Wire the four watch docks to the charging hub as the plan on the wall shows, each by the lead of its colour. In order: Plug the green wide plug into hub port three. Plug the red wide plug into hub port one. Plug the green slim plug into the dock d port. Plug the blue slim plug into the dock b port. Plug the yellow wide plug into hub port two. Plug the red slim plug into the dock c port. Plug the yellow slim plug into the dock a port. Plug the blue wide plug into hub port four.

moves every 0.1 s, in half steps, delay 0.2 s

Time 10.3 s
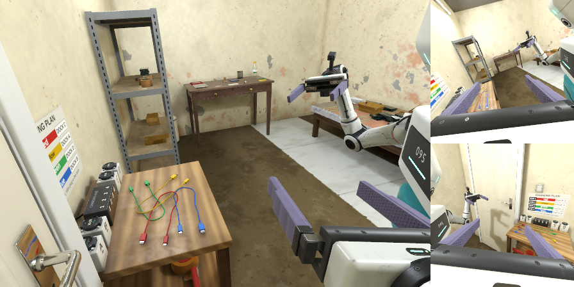C524 R572552439435514425427515566128e645611480 L534555325494514599599515504128e562617259

hold
R500496500 L500496500
R500484500e500484500 L500484500e500484500
R500468500e500468500 L500468500e501468502
R500456500e500458500 L500456500e500458500
R500450500e499450504 L500450500e496450495
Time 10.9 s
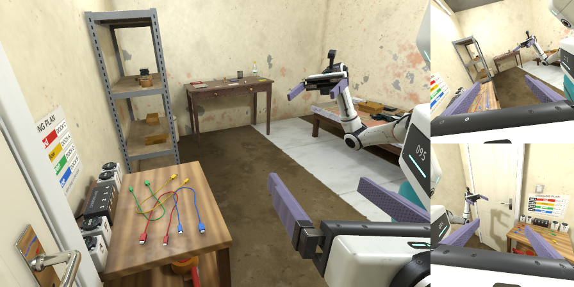C524 R572548439435514425427515566128e645607480 L534551325494514599599515504128e562613259

R500452500e499452504 L500450500e496452495
R500458500e500460500 L500458500e500458500
R500460500e499460498 L500462500e501462502
R500460500e500460500 L500462500e501462502
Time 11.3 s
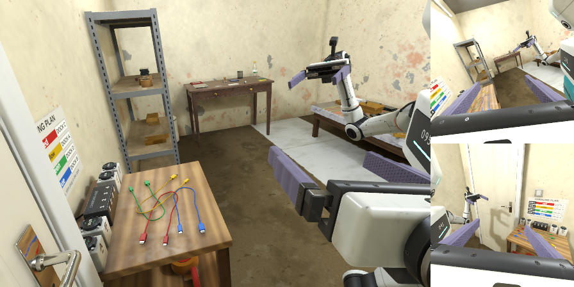C524 R572536439435514425427516566128e644597480 L534539325494514599599515504128e561602258

R500462500e500462500 L500462500e500462500
R500462500e500462500 L500462500e500462500
R500466500e501466498 L500464500e502464501
R500474500e502474493 L500474500e506472507
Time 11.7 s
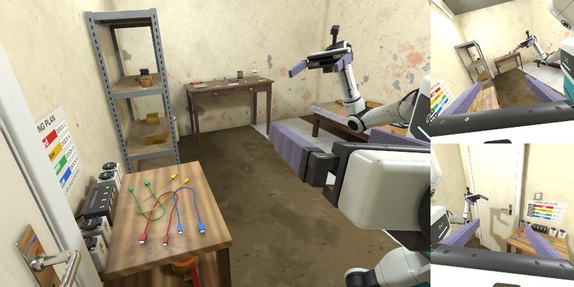C524 R572528439435514425427516566128e644588480 L534531325494514599599515504128e561594258

hold
hold
hold
hold
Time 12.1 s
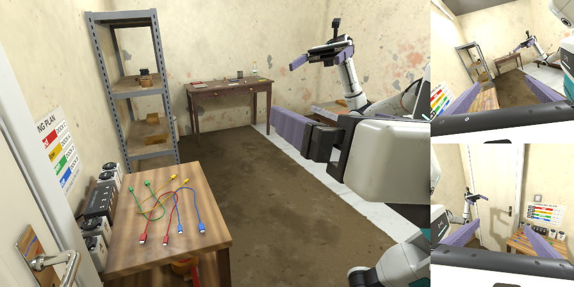C524 R572525439435514425427516566128e645585479 L534528325494514599599515504128e562590259

hold
B500500499
B500500493
B500500482
B500500468
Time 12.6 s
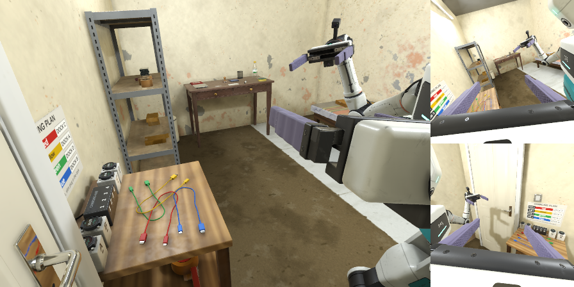C524 R573525439435514425427516567128e646585480 L534528326494514599599515504128e561590259

R501500502 B500500455
R502500501 L501500502 B500500445
R502500501 B500500438
L501498502 B500500432
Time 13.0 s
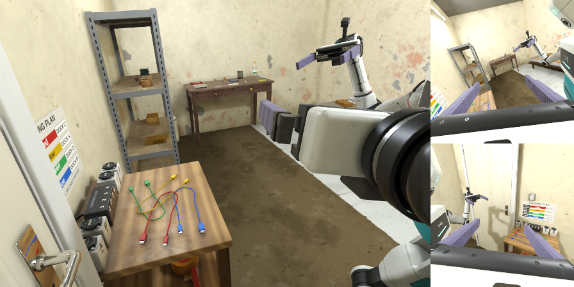C524 R585525448425514435437515576128e662585478 L532528341508514599598515490128e550590271

B500500428
B500500427
L500500500 B500500429
B500500433
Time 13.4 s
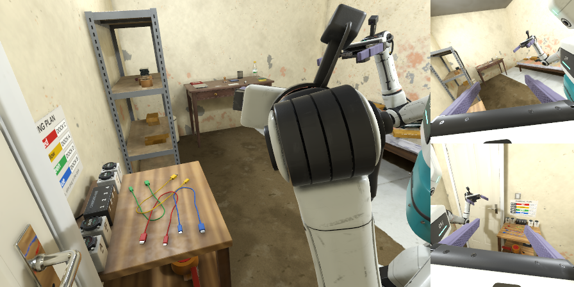C524 R605525457414514450452516587128e689585471 L532528362526514595595515472128e534590293

B500500440
B500500449
B500500459
B500500471
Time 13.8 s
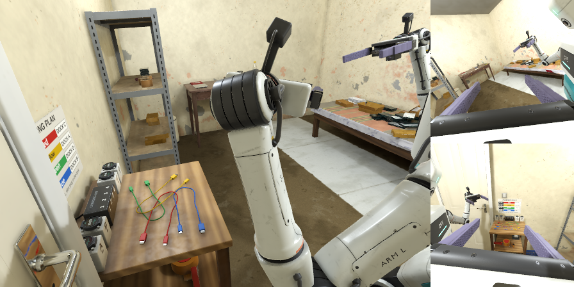C524 R628525463406514470472515595128e711585460 L536528386547514587586515452128e525590315

L498500499 B500500484
R496500499 L497500497 B502500494
B510500497
R498500501 B523500495
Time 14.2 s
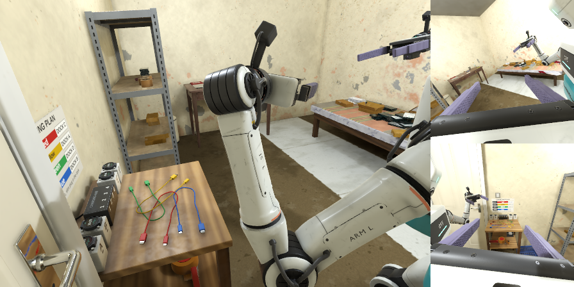C524 R635525464404514476478515596128e717585456 L538528392552514585583515447128e523590322

B535500491
B546499487
B554499485
B559499483
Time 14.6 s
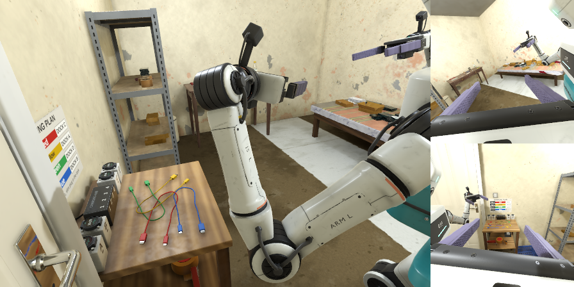C524 R630525476403514478481515597128e712585466 L531528407554514583582515445128e514590337

B561499482
B562499483
B560499484
B555499484
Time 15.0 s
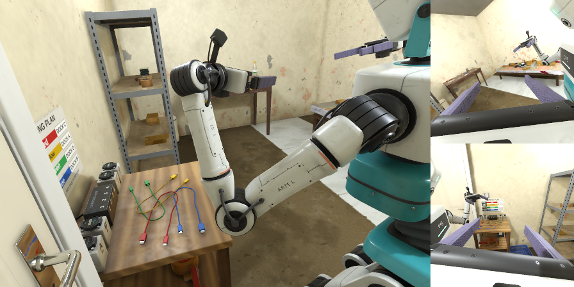C524 R623525497403514483485515598128e703584485 L521528432558514581579515441128e499590367

B548500486
B539500489
B528500492
B515500495
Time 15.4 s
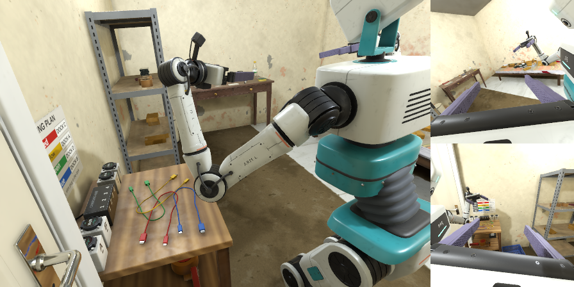C524 R616525518402514487489516598128e697584501 L512528458561514578576515437128e488590392

B505500500
B501500506
B504500514
B508500522
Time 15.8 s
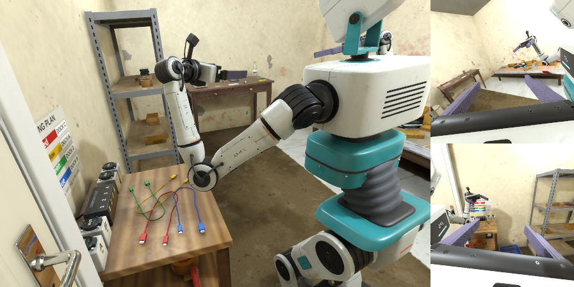C524 R615525523402514488490515598128e695584505 L510528464562514577576515437128e486590395

B511500529
R498500501 B513500536
L499500498 B516500543
B518501550
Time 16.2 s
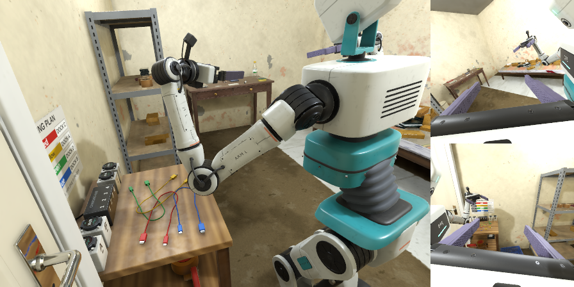C524 R605525526403514481483515597128e684584515 L505528459556514582580515443128e486590389

B520501556
B521501561
B523502566
R498500501 B524502570
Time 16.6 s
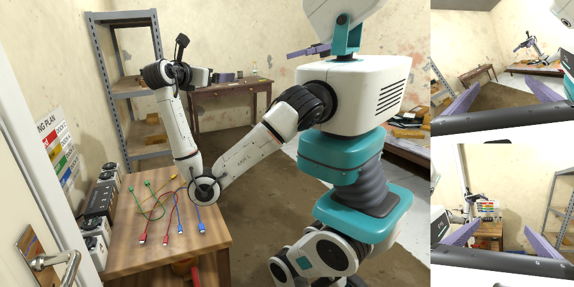C524 R582525531407514465467515593128e661584534 L494528449542514590589515456128e487590375

B526502574
L499500498 B527502577
B527502579
B528502580
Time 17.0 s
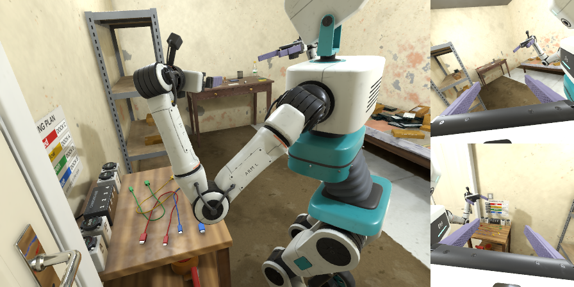C524 R549525531417514445447515584128e625584553 L482528432521514597596515477128e492590358

L502500499 B528502580
R500500500500500500500 B528502580
B527502580
B527502578
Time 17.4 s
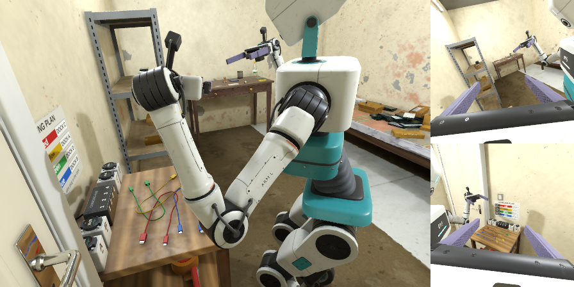C524 R510525522436514424426516566128e582584563 L474528407493514599599515505128e502590341

B526502575
B525501572
B524501568
B522501563
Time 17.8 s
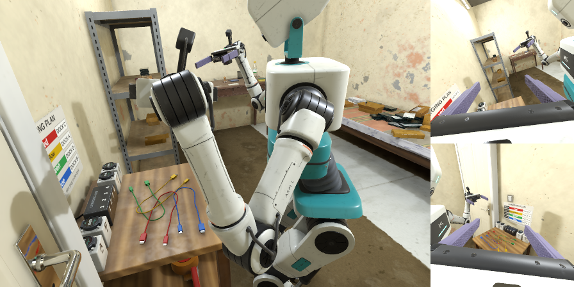C524 R484525507453514413414516549128e541584562 L472528388473514595596515525128e515590328

B520501558
B518501553
B516501546
B514501539
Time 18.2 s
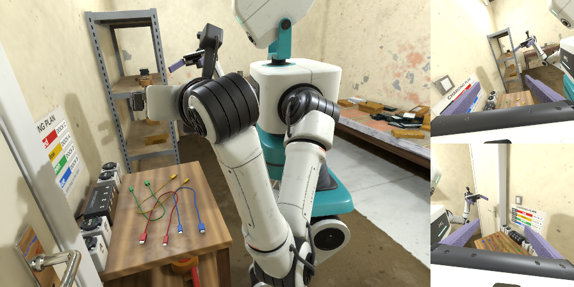C524 R463525490471514405406516531128e510584555 L474528370455514588589515543128e527590320

L499500502 B512500532
R501500502 B509500525
B506500517
R503500503 B503500509
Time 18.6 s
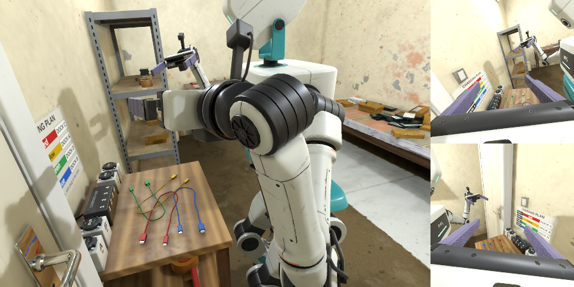C524 R452525478482514403403516520128e493584549 L476528360445514582583515553128e534590316

hold
hold
hold
hold
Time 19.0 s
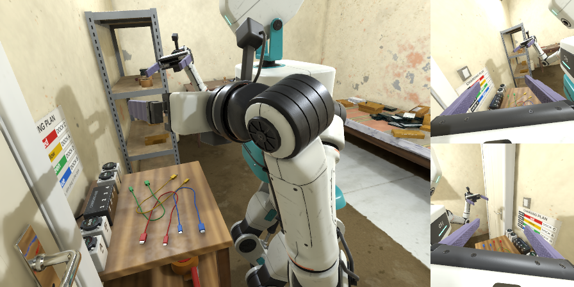C524 R450525475484514402403516518128e491584548 L477528358443514581582515555128e535590316

R495516504504502501460 L497512497497496497460
R486534508511506501460 L494528495494492493460
R475558514519512501460 L490548493490488486460
R468580520527516500460 L484564488486484481500
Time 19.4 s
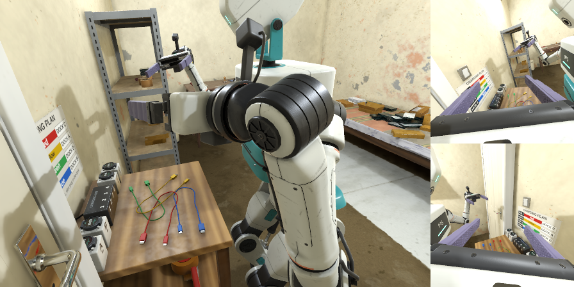C524 R449528476483516403403515520128e492585548 L476530358442516580581515556128e537591316

R465590523531516499460 L482572487484480480500
R463592523530516497460 L483574486484480480460
R462590521530516495468 L483574486486480479460
R462590521530516495500e517500510 L483572484487478477460
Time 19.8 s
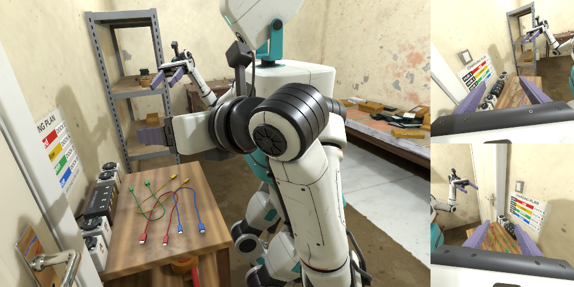C524 R441548481471538412407509535041e498586552 L472546355435534567574510567069e543593316

R463592523529516494500e515500508 L483572484487478477500
R463592523529516494500e515496510 L482574487487478477500
R461590524529516492500e512490511 L482574487489478476500
R462586521529514492500e505488509 L483572484489478478500
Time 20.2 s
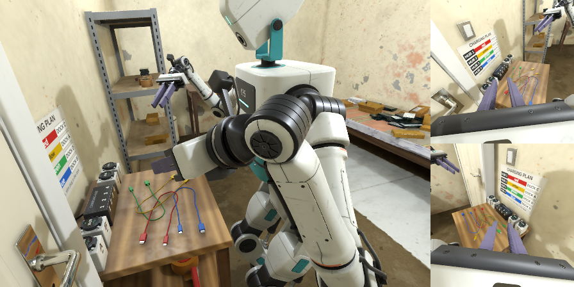C524 R433566485464555425411505546029e502587554 L469561352432550554565505576029e549594316

R473564516521510494500 L483574484489478478500
R484538511512506497500 L485570484491480478500
R493518506506504498500 L488550489495484483500e503496495
L494532493497490488500
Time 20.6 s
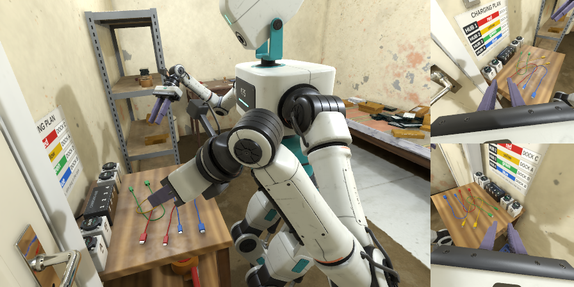C524 R426582489462569439416500554029e503585555 L465577349435565538552501586029e554593316

L497514497
hold
L500500500500498500500
hold
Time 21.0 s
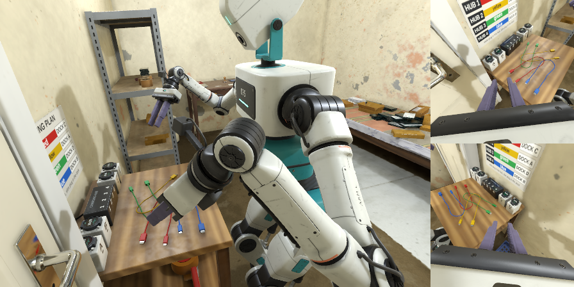C524 R426583490461571441416500555029e503585555 L464583348437571533546500589029e553593315

hold
L494504514500504500500
L485510534500506500500
L475518557500510500500
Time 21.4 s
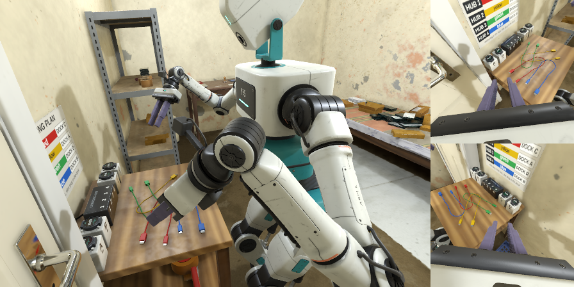C524 R426583490461571441416500555029e503585555 L463583348437571533546500589029e553593315

L467524578501516502500e462506507
L463526588501516502500e452512514
L464526590501516502500e445514520
L464526590501518502500e443516525
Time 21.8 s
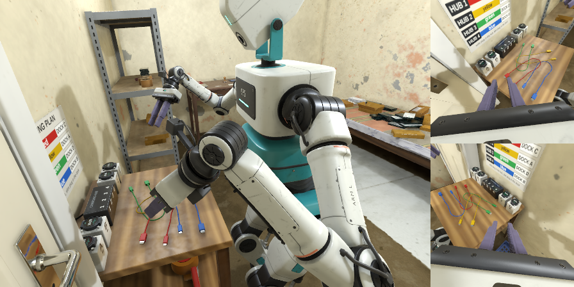C524 R426583490461571441416500555029e503585555 L457588362441571538554500584029e545594316

L462528590501518502500e441518532
L462528590501516502500e440520538
L464526590502516501500e442520544
L464528590502516499500e443518548
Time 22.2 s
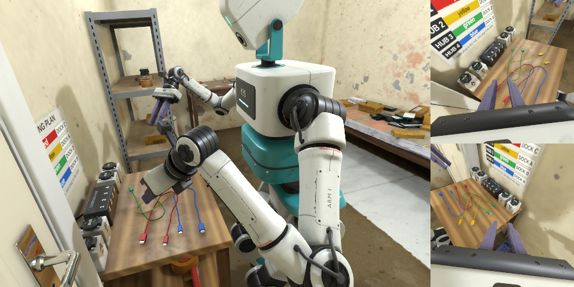C524 R426583490461571441416500555029e503585555 L449594382446571545564500577029e532597323

L462528590501518502500e446516551
L462526590501518502500e449514552
L464526590501516502500e451512554
L464528590501516502500e454508555
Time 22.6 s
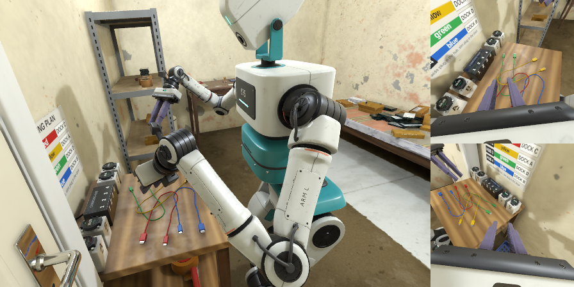C524 R426583490461571441416500555029e503585555 L440601404453570553575500566029e519601334

L462528590502516501500e456504557
L462528590502516499500e457502558
L464528590500516500500e457498560
L464530590501516502500e461496559
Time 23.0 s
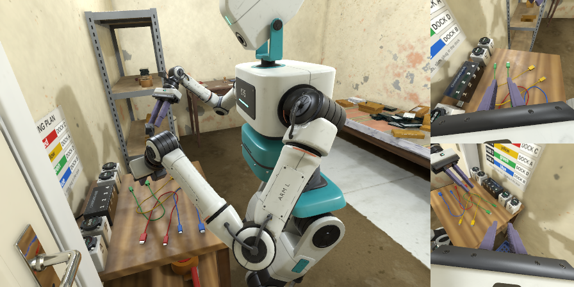C524 R426583490461571441416500555029e503585555 L433607422459570558582500558029e509601347

L464532585501516502500e467494558
L472534562501512502500
L484532538502506501500
L493522519
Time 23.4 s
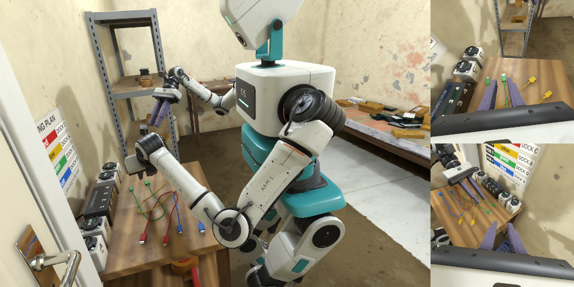C524 R426583490461571441416500555029e503585555 L425614440466570563588500547029e502600358

L497512505
L500504500500500500500
hold
hold
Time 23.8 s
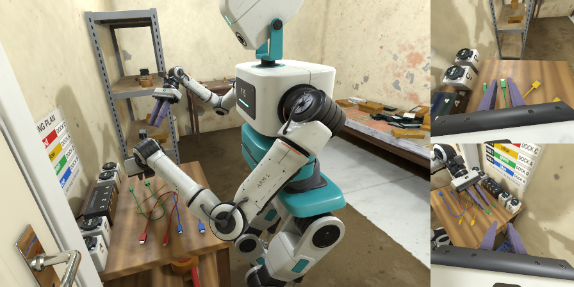C524 R426583490461571441416500555029e503585555 L424618444467569564589500546029e502601360

L495514506
L493530512
L493536512500498500500
L495532510
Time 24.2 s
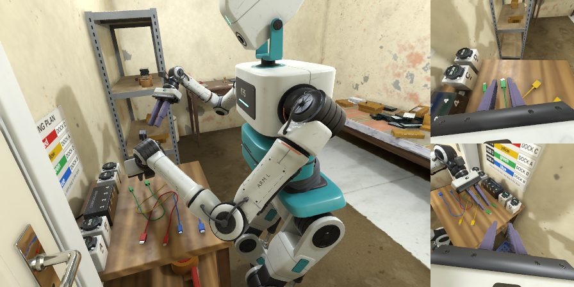C524 R426583490461571441416500555029e503585555 L423622445467570564589500546029e502601361

L497524505
L500516500
hold
hold
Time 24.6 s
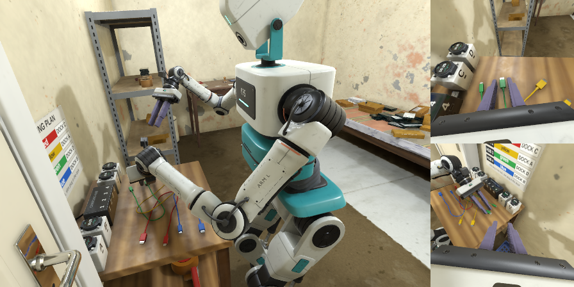C524 R426583490461571441416500555029e503585555 L422627446467570564588500547029e503603362

L500504500500500500471
hold
hold
hold
hold
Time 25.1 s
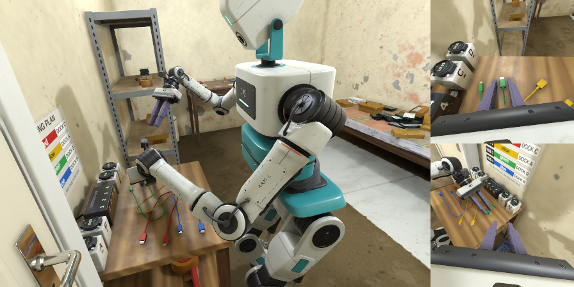C524 R426583490461571441416500555029e503585555 L422627446466569564588500547022e504603362

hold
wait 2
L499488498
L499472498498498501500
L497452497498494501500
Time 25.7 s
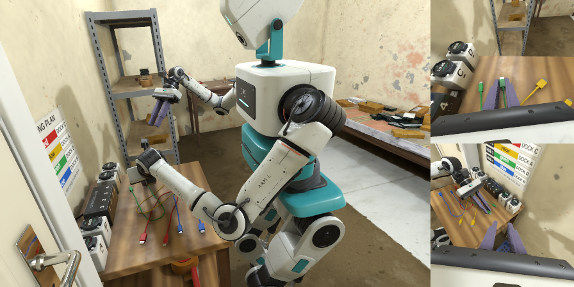C524 R426583490461571441416500555029e503585555 L422626446466569564588500547016e503603362

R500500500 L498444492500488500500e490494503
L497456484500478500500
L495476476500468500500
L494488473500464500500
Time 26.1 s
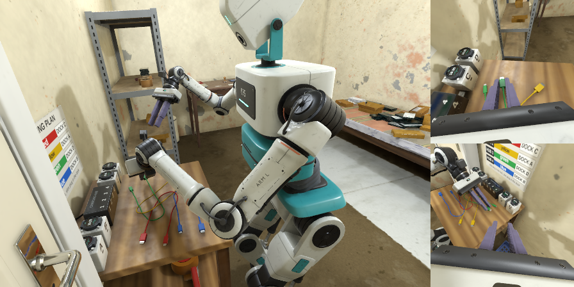C524 R426583490461571441416500555029e503585555 L422616445462570561585501553017e502601362

L496498472500464500500
L496502472500464500500
L496502472500464500500
L497500474500466500500e508506506
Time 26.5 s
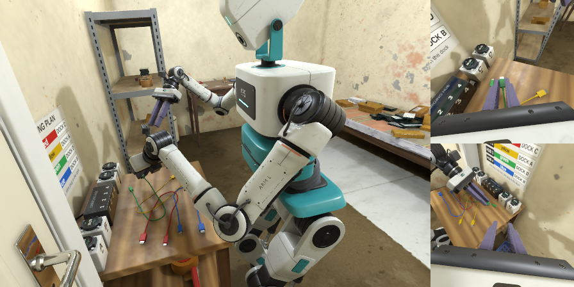C524 R426583490461571441416500555029e503585555 L421614438445569546565500576016e506605362

L496502472500466500500e499498496
L495500470500464500500e491490490
L497500474500464500500e473470472
L497500474500466500500e456446455
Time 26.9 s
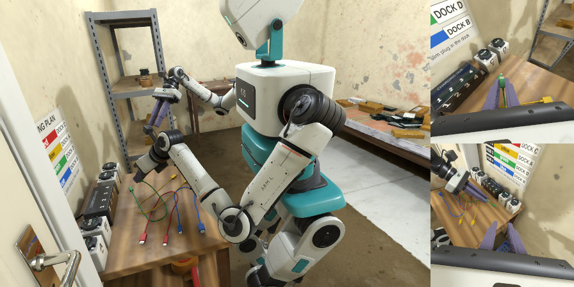C524 R426583490461571441416500555029e503585555 L420615432436569532545500589016e506605362

L495502470499466498500e450434456
L495502470499464498500e452434472
L498502471499464498500e457442488
L498502471501464498500e465452500
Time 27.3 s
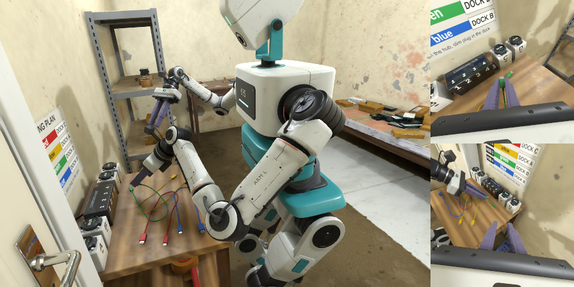C524 R426583490461571441416500555029e503585555 L419615426429569513519501598016e496592353

L496500472502464499500e470462511
L494502471500464500500e474470518
L490508472500466500500e479478521
L483514476499476498500e484478515
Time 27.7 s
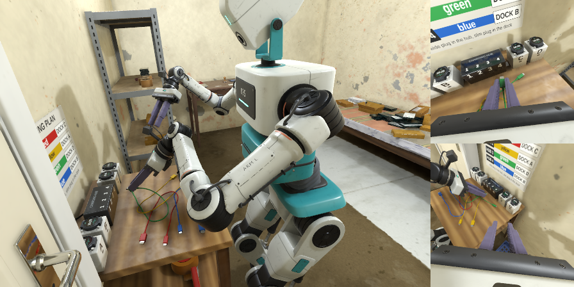C524 R426583490461571441416500555029e503585555 L418615420428569494491500600016e489583355

L478518481499486498500e487478506
L483514490500494500500e490480501
L489508497e493484496
L491504498e494486495
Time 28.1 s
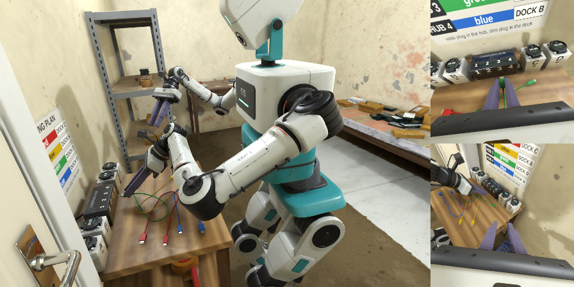C524 R426583490461571441416500555029e503585555 L414618415431570481475501597016e486579357

L491502496e494486495
Le495488497
hold
hold
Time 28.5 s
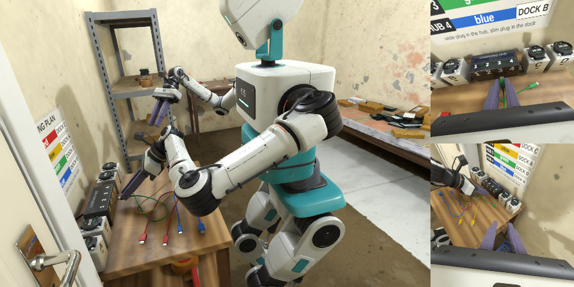C524 R426583490461571441416500555029e503585555 L412619414431570482475501597016e485576356

L493498498
L486498496e495486497
L484498496e493480498
L486500496e493482498
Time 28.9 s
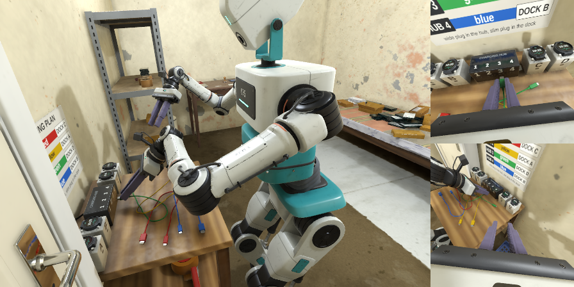C524 R426583490461571441416500555029e503585555 L411619414431570482475501597016e484574356

L484500496e493482498
L479498494e494482500
L475498493e494482500
L475498493e495484497
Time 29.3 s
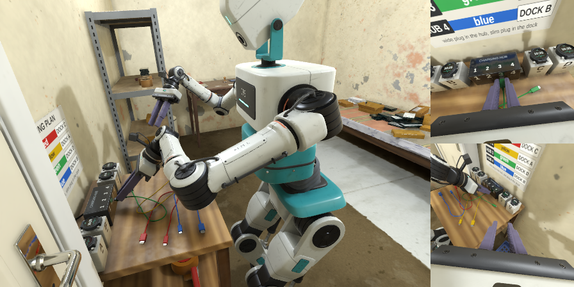C524 R426583490461570441416500555029e503585555 L409619413432571482475501597016e483570356

Le498492499
hold
L493498498e499496498
L502498501e499492496
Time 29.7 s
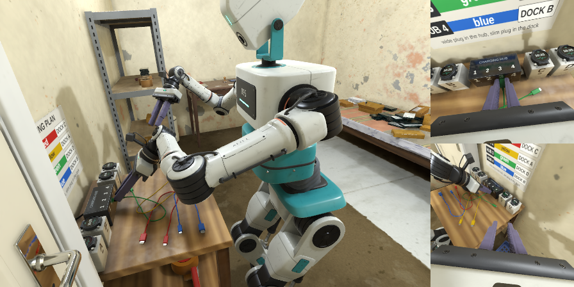C524 R426583490461570441416500555029e503585555 L407619413432571482475501597016e482568356

L504498501e499494496
L504498501501500502500e499496498
hold
hold
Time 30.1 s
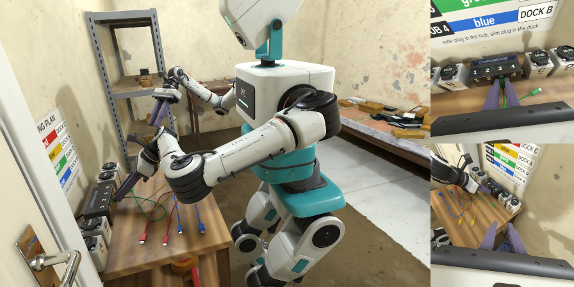C524 R426583490461571441416500555029e503585555 L408619413431570482475500597016e482567355

L504498501500500500510
L504498501500500500509
hold
hold
L502498499
